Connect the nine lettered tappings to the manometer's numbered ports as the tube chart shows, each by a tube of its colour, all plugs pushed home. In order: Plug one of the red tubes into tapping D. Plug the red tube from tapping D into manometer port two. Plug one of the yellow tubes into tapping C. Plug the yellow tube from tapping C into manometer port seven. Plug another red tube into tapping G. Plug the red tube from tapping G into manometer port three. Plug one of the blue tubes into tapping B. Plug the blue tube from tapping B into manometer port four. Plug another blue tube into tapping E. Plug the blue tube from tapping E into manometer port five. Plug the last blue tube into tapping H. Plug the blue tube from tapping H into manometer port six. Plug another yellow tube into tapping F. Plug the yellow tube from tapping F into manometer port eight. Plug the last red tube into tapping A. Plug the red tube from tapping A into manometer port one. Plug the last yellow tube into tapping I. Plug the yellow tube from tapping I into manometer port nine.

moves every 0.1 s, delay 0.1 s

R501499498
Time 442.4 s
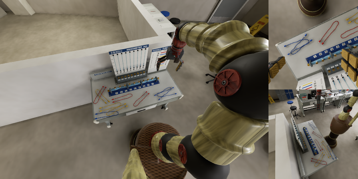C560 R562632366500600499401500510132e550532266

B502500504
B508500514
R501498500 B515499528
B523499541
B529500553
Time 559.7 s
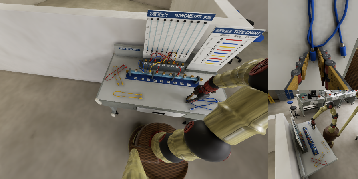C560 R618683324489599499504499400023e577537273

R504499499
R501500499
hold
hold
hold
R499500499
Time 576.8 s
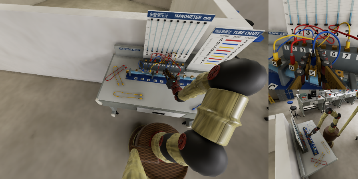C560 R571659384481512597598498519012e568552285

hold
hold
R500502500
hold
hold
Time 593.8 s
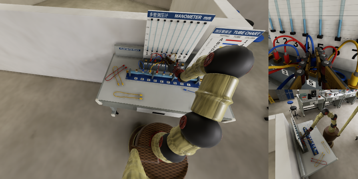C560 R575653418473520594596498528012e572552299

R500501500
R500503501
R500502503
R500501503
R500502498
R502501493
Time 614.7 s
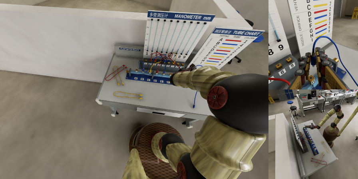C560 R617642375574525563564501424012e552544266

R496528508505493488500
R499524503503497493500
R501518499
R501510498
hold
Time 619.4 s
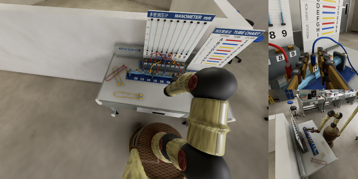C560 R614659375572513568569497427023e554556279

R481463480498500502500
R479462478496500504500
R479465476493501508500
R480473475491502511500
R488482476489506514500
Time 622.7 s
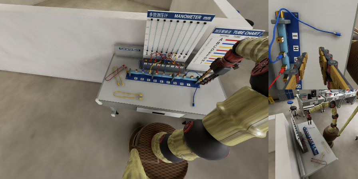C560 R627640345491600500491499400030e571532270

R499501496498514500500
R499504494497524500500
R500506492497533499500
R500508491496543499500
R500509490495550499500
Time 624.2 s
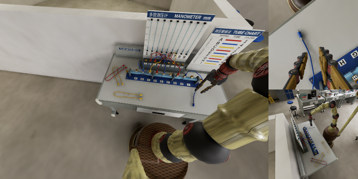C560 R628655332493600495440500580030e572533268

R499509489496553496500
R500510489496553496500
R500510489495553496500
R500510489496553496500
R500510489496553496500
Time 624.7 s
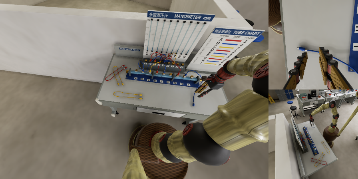C560 R628661327494600493530509595030e572533268

R499510489496553496500
R500510489496553495500
R500509490496553495500
R500509489497553494500
R499511489497552494500
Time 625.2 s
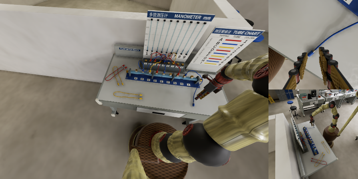C560 R629667322495599491595508529030e574534268

R499515490497547495500
R500520492497540496500
R500525494498529497500
R499526496499519497500
R499523497500509498500
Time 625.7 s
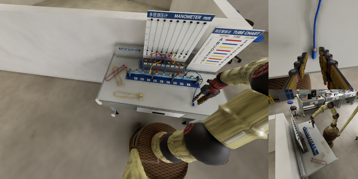C560 R629678318495599489594501467030e578538272

R499517498500503499500
R499511499
R499505500
R499501500
hold
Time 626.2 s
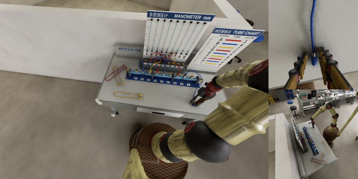C560 R629684318496599489593500464030e580540274

hold
R499500499500500500470
hold
hold
hold
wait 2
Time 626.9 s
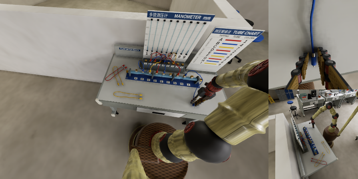C560 R629684318496599489593500464015e580540274

hold
hold
hold
hold
hold
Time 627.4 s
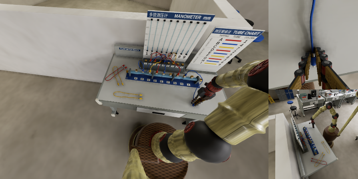C560 R629684318496599489593500464012e580540274

hold
R499492500
R498483501502499500500
R495469505506499501500
R490459509511498502500
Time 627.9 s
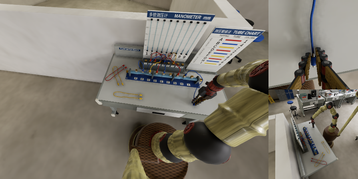C560 R628679319496600493594502465012e577537270

R485450517518497504500
R480446524524496505500
R476444530530496505500
R473444534533495505500
R472445534535495505500
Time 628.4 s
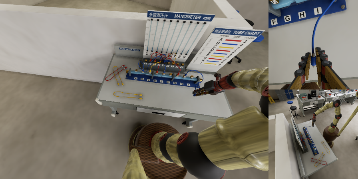C560 R618652333489593535595520476012e560529252

R473445535535495504500e475496476
R474448536535496503500e480498483
R474454539533496501500
R476467543530497499500
R478480548525498496500
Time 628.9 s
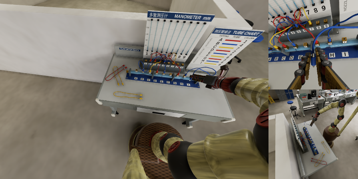C560 R605629353483560578595530498012e550529244

R480495554521500494500
R481505559517501492500
R481511561515501491500
R481512561515502491500
R481512560515502491500
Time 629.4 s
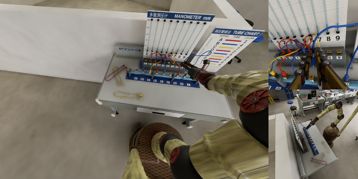C560 R595631383490536593599516505012e558536256

R481513559514503491500
R482517556513503491500
R484521550511503492500
R487525538509502494500
R491526525506501495500
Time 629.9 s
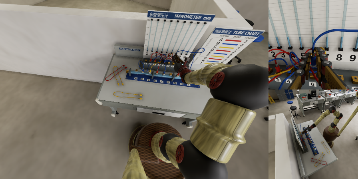C560 R587641410497518598600501503012e563550278

R495524512504500497500
R498518504502500499500
R500510500
hold
hold
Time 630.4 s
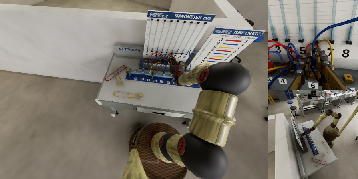C560 R586649414498514599600498502012e564556286

hold
R499503499
R499507499
R500509498
R500507499
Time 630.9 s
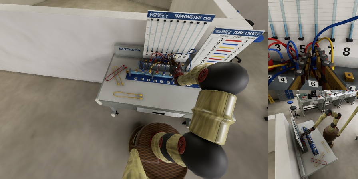C560 R586652414498514599600498502012e565557287

R500504499
R500502499
R500500499
hold
hold
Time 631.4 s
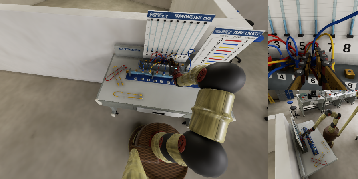C560 R586654414498514599600498502012e565558288

hold
hold
R501498499
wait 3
R500499501
R500499503
R500499506
R500499506
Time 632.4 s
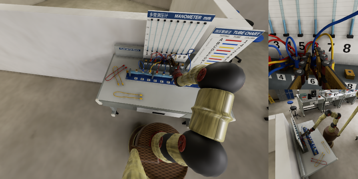C560 R586654415498514599600498502012e566559289

R499499504
R499499500
R500498495
R500498490
R500498492
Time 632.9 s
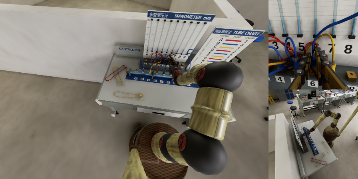C560 R586654415498514599600498502012e566559289

R500498496
hold
hold
R500501499500500497500
R500503498500499495500
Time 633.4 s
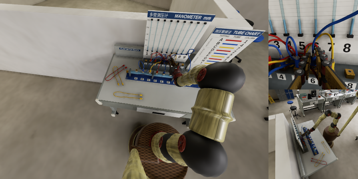C560 R586654414498514599600498502012e566559289

R500505498500499496500
R500505499
hold
R501503499
hold
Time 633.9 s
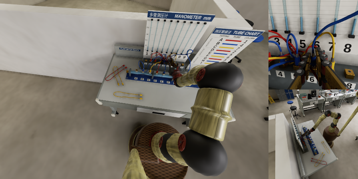C560 R586655415498514599600493503012e566560290

hold
hold
R501505498
R500508498
R500510497
R500512497
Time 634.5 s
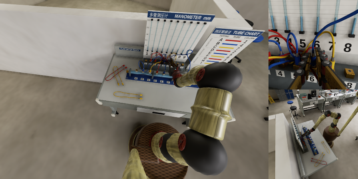C560 R586656415498513599600493503012e567561291

R501514497
R501515497
hold
R500511498497501500500
R500511497
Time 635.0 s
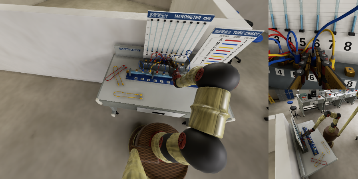C560 R586657415498512599600493503012e567562292

hold
hold
R500504498497500500510
R500499499
R500498499
hold
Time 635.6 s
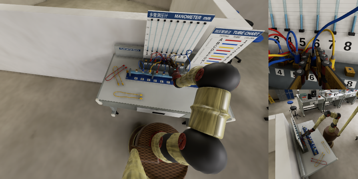C560 R586657414498514599600493503015e566561291

hold
hold
hold
hold
R500495492
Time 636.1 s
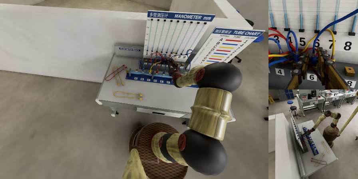C560 R586657414498514599600493503022e566560290

R500490485
R500479477
R501469471499500500508
R501461465497500500500
R501457461494500500500
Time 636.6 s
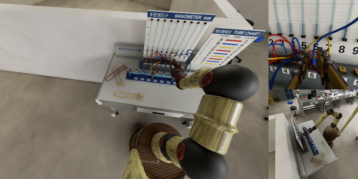C560 R586646402499516599600493503022e562551275

R500461456489499500500
R500466453485499500500
R501473452484500499500
R502478454483500499500
R501482458484500500500
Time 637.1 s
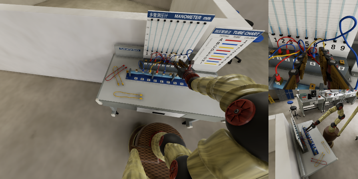C560 R586630379498539592600493505030e550535246

R502484461485500500500
R502486463485499500500
R502486464485499499500
R501488464485499499500
R501489462485499498500
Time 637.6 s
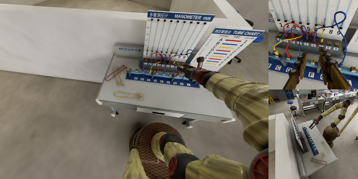C560 R586623360498561579600494507030e540527229

R497491464484495494500
R491493468484489489500
R483497478486479483500
R475503488488470478500
R469507498491463474500
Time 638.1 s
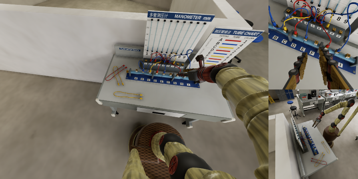C560 R580621347497579562590476536030e535527220

R466509505494458472500
R464510507496455473500
R463510507497454475500
R463510507498453476500
R464509508498452477500
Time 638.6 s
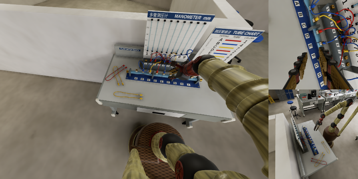C560 R561627350493586550520452585030e542526222

R464510508498452478500
R463510508499452479500
R463511507500451480500
R463509508501450482500
R464510508501450483500
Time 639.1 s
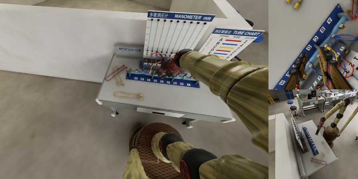C560 R542633355488591539432463564030e547525233

R464510508501450484500
R464510507501450485500
R463509508502449486500
R464509508503449486500
R464510508503449486500
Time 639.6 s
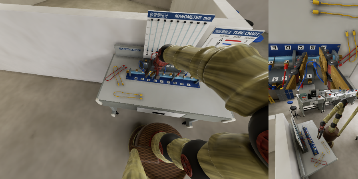C560 R523639359484595528402489482030e546525247

R464510507503450486500
R465510507502450486500
R465509507502450487500
R465509508501449488500
R466510508501449489500
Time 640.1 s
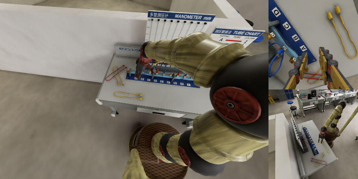C560 R505645364488598517455510411030e540528263

R466510508500449490500
R466509507500449491500
R465509507499448492500
R465509507498448493500
R465510508498448494500
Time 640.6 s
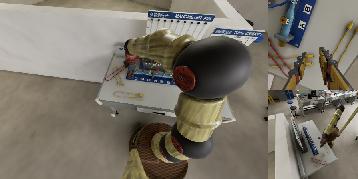C560 R487650368494600506546508411030e530534278

R465510508497448495500
R465509507496448496500
R465509507496448498500
R466509508495448499500
R469508507495452500500
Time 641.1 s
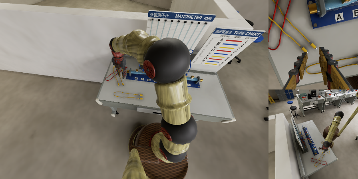C560 R469656373501600495599498485030e517544293

R472507506495458501500
R480505504496468501500
R486503502497478501500
R493500500499488501500
hold
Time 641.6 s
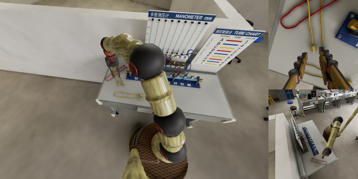C560 R459659375505599489593500536030e509551299

R501498499
hold
hold
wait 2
R502498499
hold
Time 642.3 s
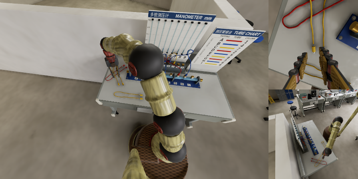C560 R458659375504599490593500536030e509551299

hold
hold
R502510497500500500497
R502524496500501500497
R503541494500502500497
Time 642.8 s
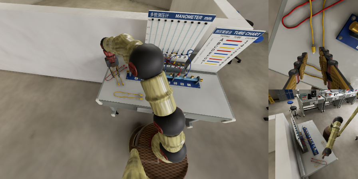C560 R459662375504599489593500536030e508552301

R503548493500502500500
R503543494
R502529496
R502515498
R502508498
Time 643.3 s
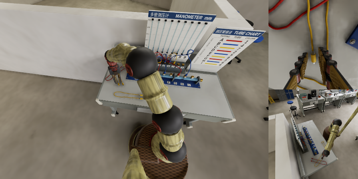C560 R460683373504599489594500534027e506558305

hold
R500500499
hold
hold
R501499499500500501473
hold
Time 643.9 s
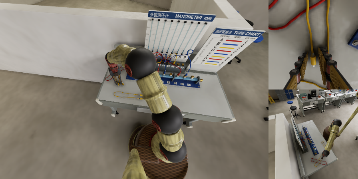C560 R460684373504599489594500534028e505558305

hold
hold
hold
R500498499500500500500
hold
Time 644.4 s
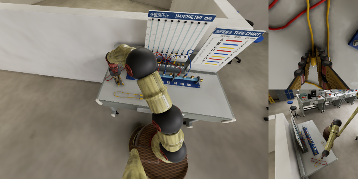C560 R460684373504599489594500534013e506558305

R501498499
hold
hold
hold
hold
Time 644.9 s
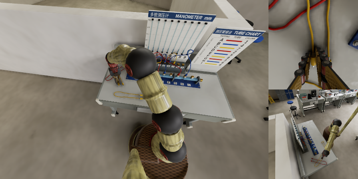C560 R460684373504599489594500534012e506558305

R500490499
R500480500500501500500
R500465502501503499500
R499454504502505499500
R497441508504509498500
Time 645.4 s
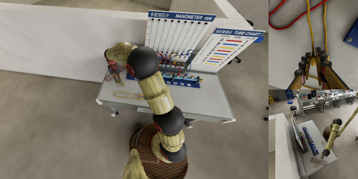C560 R460672374504599491595499530012e508554301

R496433511504512498500
R495430514505514497500
R494430515506516497500
R494431515506517498500
R494431515506516498500
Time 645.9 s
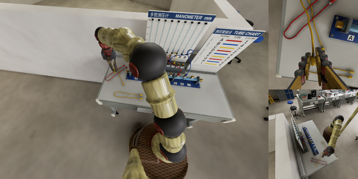C560 R456638381507600499600493504012e510548296

R495430515506516498500
R495430515507517499500
R497431513508517499500
R501432509508517499500
R509435501509517499500
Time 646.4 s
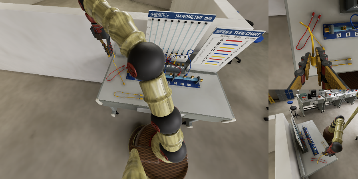C560 R454602389510599509596493474012e508548297

R516437493510517500500
R525438484511518500500
R532440478512518500500
R535442476512518501500
R536443476512518501500
